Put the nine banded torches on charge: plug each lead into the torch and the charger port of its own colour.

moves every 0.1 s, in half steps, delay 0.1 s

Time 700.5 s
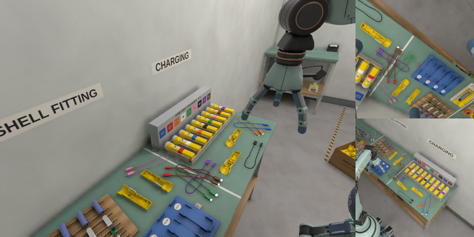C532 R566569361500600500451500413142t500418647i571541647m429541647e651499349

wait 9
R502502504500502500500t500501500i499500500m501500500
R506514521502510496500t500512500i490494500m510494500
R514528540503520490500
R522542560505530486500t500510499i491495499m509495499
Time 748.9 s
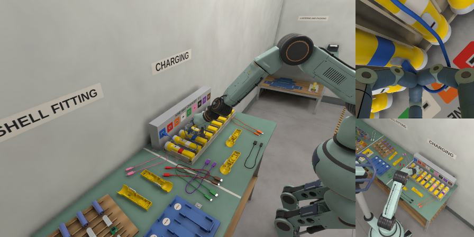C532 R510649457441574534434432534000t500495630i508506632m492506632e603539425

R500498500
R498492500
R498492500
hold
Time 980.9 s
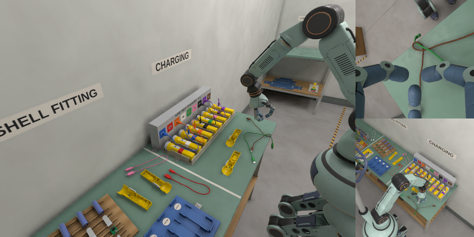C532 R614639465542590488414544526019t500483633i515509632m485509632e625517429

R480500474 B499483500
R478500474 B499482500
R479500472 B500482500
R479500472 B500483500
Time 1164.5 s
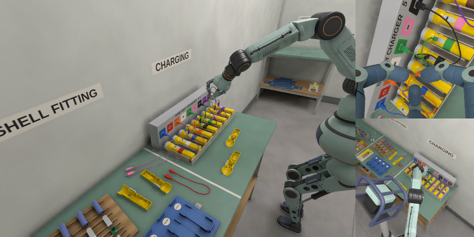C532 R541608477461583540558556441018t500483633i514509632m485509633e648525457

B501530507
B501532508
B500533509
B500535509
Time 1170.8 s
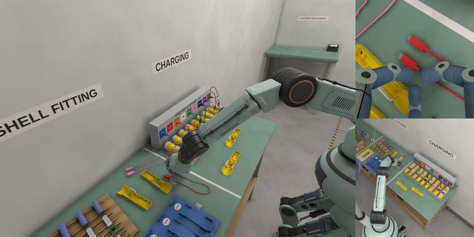C532 R489659388467591525573541446014t500490637i514509632m485509633e584556380

R527512495473498465500
R522518496480498476500
R516524500489500487500
R514522505
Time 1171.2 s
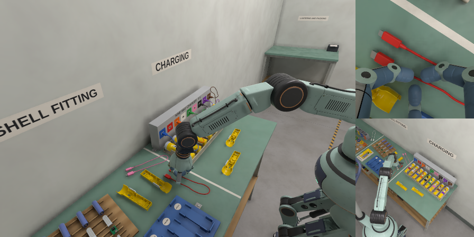C532 R496663387488599509580515442014t500490637i514509632m485509633e582563385

R515518513498500498500
R516508522
R519502528
R521500528
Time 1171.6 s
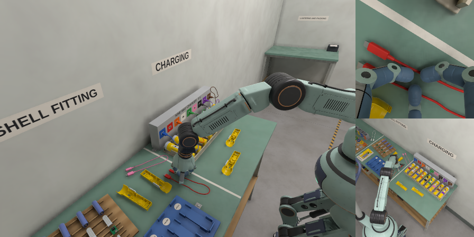C532 R499665391489599508580514442014t500490637i514509632m485509633e582561388

R521500528
R521500528
R520498526
R513488515
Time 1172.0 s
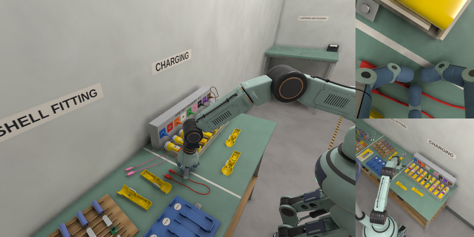C532 R503665397489599508580514441014t500490637i514509632m485509633e584557390

R504478504
R493478491
R486486481
R482494474
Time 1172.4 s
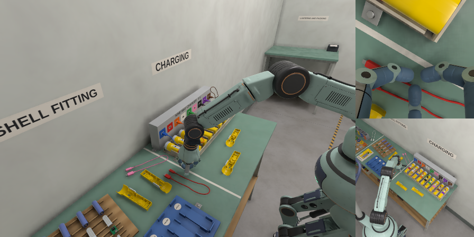C532 R503661396489599508580514441014t500490637i514509632m485509633e585555390

R481498472
R479500470
R481500470
R481500472
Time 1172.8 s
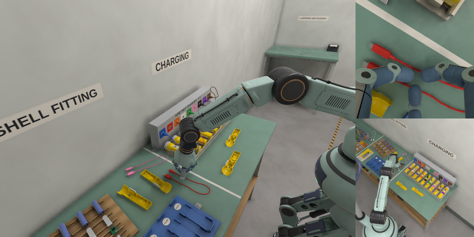C532 R499661390489599508580513441014t500490637i514509632m485509633e583558388

R479500472
R479502472
R481500472
R483504472
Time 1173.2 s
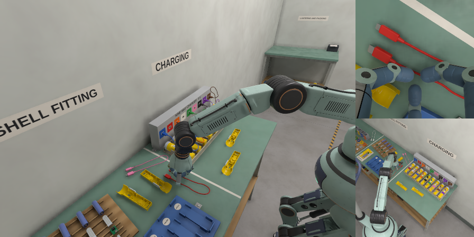C532 R495661384489599508580513441014t500490637i514509632m485509633e581564384

R482510474
R489520487
R500526500
R511516515
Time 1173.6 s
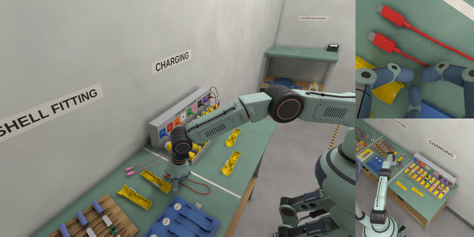C532 R492664380489599508580513442014t500490637i514509632m485509633e580570381

R518506526
R519498530
R516494526
R507488511
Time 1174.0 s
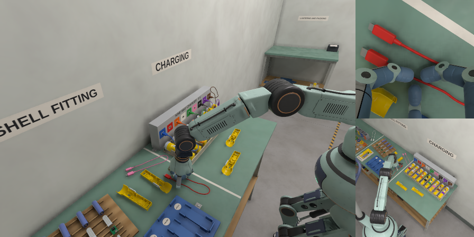C532 R495665385489599508580514442014t500490637i514509632m485509633e581567384

R500482500
R498486498
hold
hold
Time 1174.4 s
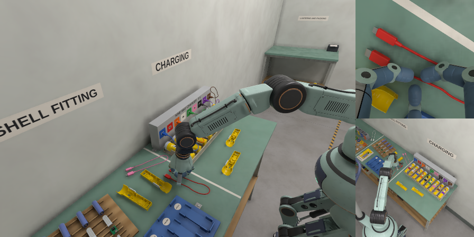C532 R496662386489599508580514442014t500490637i514509632m485509633e581564385

hold
R495498506507494511500t500493496
R489496511514486521500
R489494511519480528500t500495497
R489496511521478532500
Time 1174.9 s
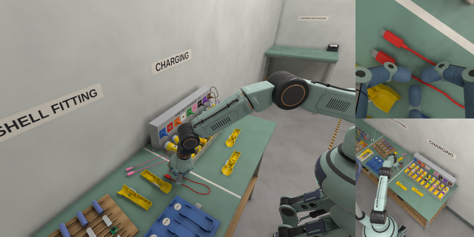C532 R494662388478597514582526449018t500484633i514509632m485509633e584557384

R489494511517480532500
R491494509513482527500
R493496507510486521500
R496500504507490515500
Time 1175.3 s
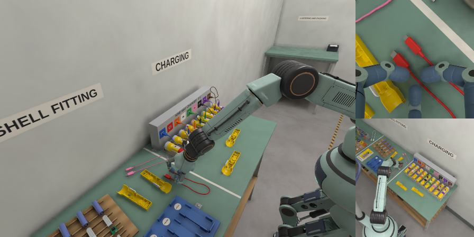C532 R491660390455587520580549465018t500483633i514509632m485509633e586550384

R495500506503494510500
R495498506503496506500
hold
hold
